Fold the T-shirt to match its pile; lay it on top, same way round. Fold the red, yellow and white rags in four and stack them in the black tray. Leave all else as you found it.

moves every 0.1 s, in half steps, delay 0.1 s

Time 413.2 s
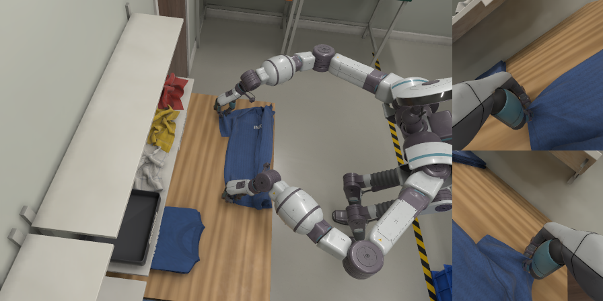C553 R525839564497600500401497489000t523551651i530571654m506570653e654783623 L538843437497600500599503490001t523450651i530430653m506428654e644785349

R510448500499500506500 L504470499501500504500e506484491
R515444499499500506500t501519493 L506466501501500506500
R519442498499502506500i500485494 L510466500
R527438500501502506500m501495498 L515462497501500506500
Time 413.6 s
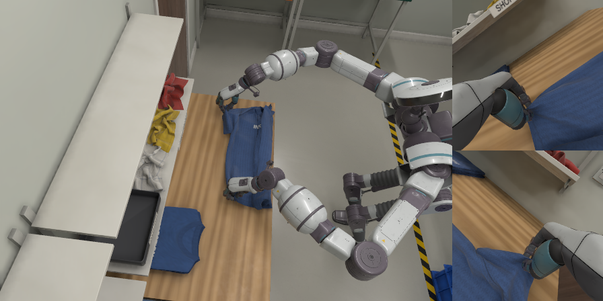C553 R528828564493600499401493489000t523551651i530571654m506569653e657779627 L539836437493600501599507490001t523450651i530429654m506428654e646782347

R531432497501502506500i499484494e522472521 L517460498501500506500
R538426496499504506500e527470525 L519458498501500506500
R542426497498506508500e529472525 L521456499501500506500
R544426497500504508500e528476523 L523456497501500506500
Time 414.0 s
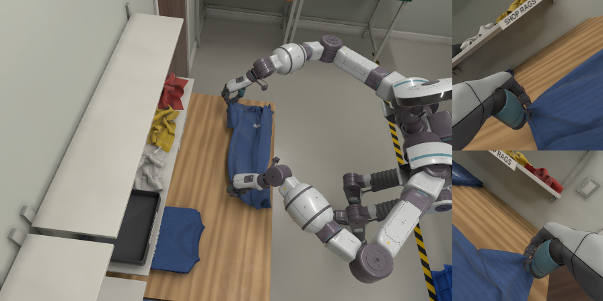C553 R534815563488599499401488491000t523551652i529571655m506568653e661775631 L541828437489599501599511490001t523450651i530429654m506428654e648780345

R544424497500504508500e530476523 L523454497501500506500
R542422497498504508500e528474521 L523450497501500506500
R542424495498504508500e527472518 L523448497501500506500
R542424495500504508500 L523446497501500506500
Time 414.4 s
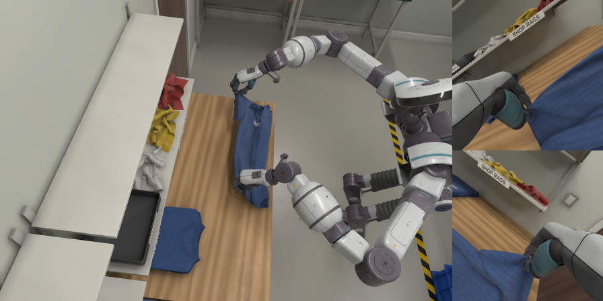C553 R543798563481598499402481495000t523551652i529571655m506568653e668770636 L546818436484599502598516491001t523450651i530429654m506428654e652777341

R542426495500504508500 L525444497501500506500
R544424497500502508500 L526438495501500506500
R546422496500502510500 L527436498500500508500e518476485
R546422496500504510500 L529434498500500508500
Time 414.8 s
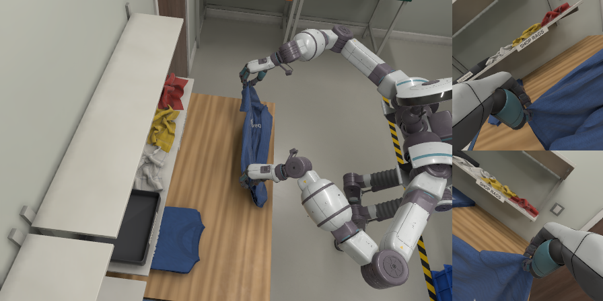C553 R553779562473596500404473498000t523551651i529571655m506568653e675764641 L552803436478598502597522491001t523450651i530429654m506428654e657772338

R546422496500504510500e524470512 L530430496500500508500e509488496
R546422494500502508500e520468511 L530428496501502506500e517478487
R548422494500502508500e522474511 L530428496502502509500
R548420494500504510500m500495498e519474506 L531422497502500509500
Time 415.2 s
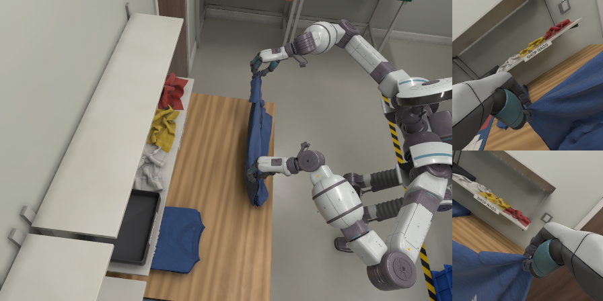C553 R563762561465594500406465500000t523552651i529571655m506568653e680758643 L558788435472596503595529490001t523450651i530429654m506428654e660768335

R548418494499504512500e521470507 L531424497500500508500
R546420496502502511500 L531420497500500508500
R544420496502502511500 L531422497502500509500
R542420495500502510500 L530422494502500511500
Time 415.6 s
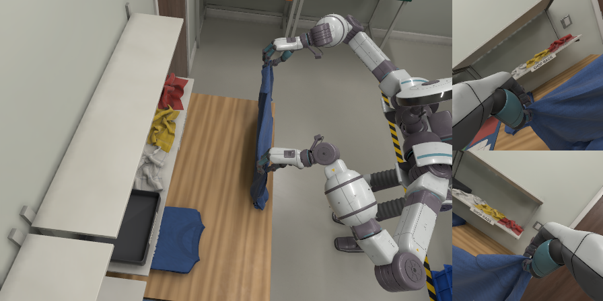C553 R571747560458591501409458502000t523552651i529571655m506568653e683753644 L564773435466594504593535490001t523450651i530429654m506428654e663764334

R542420495500502510500t501519493 L530422494500500510500
R540418497502502511500e511468498 L530422496500500508500
R538418496502504511500e509468498 L529420498502500509500e505474497
R536416496501504513500t501519492i500482493e507468495 L527420498502500511500e505472497
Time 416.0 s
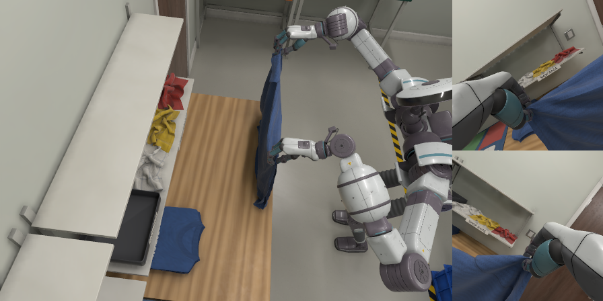C553 R580729560451587502413451503000t523552652i529572655m506568653e686748645 L570756434459591504590542491001t523450651i530429654m506428654e665761333

R536418496501502513500e505468495 L528420496502500511500e507474504
R534418495501502513500e506470493 L528420496502500511500e500476500
R533416497501502513500e502468492 L527420498500500510500e503476505
R533416497501502513500e502468490 L527418498499500512500
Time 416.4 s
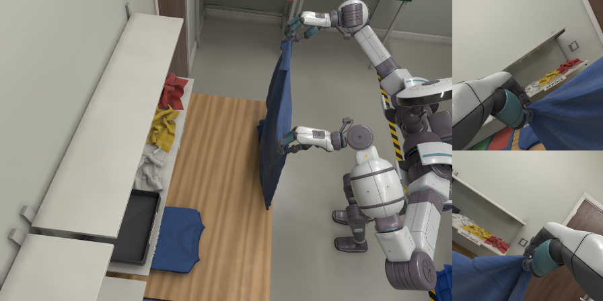C553 R588708559442581504419442505000t523552652i530572655m506568653e687739643 L576736433451587505586550491001t523450651i530429654m506428654e666754333

R531416497501502513500e498470489 L527416498501500513500
R531416497501502513500e479482483 L528416496501500513500
R530416496501502513500 L528414496501500513500
R527416498501504513500 L527416498501500513500
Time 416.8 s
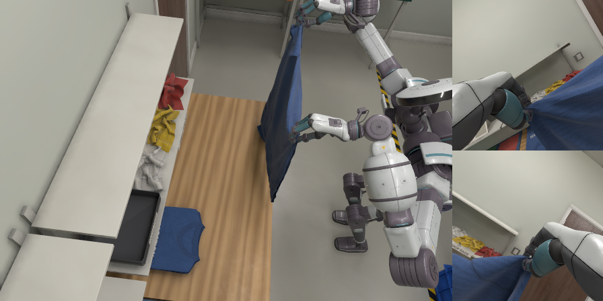C553 R595690558435576505425434506000t523552652i530572655m506568653e684734640 L582717433443582506581557492001t523449651i530429654m506428654e666748334

R527416498501504513500e482472480 L527416498501500513500
R526422495501502513500e472482477 L525422497502500511500
R519434496502502511500 L521430499502500511500
R513452499502500509500 L513450499500500508500
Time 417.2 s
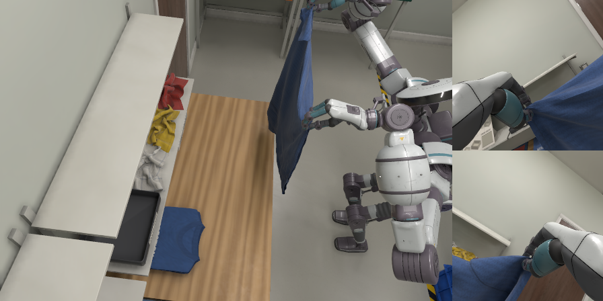C553 R600672558428569507431428507000t523552652i530572655m506568653e680729635 L587700432436577507576564492000t523449651i530429654m506428654e664743336

R510466500501500506500 L509466498501498506500
R506482501 L506482499
hold
L500500500
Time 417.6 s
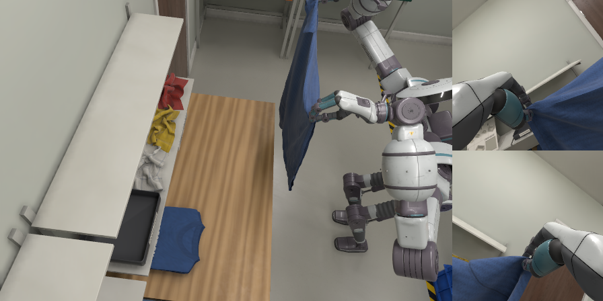C553 R602666558426567507433426506000t523552652i530572655m506568653e680727634 L589693432433574507574567493000t523449651i530429654m506428654e664741337

hold
hold
hold
hold
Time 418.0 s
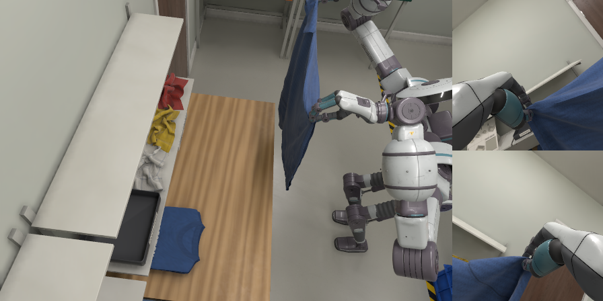C553 R601666558426567507433426506000t523552652i530572655m506568653e680727635 L589693432433574506574567493000t523449651i530429654m506428654e664741337

hold
hold
hold
hold
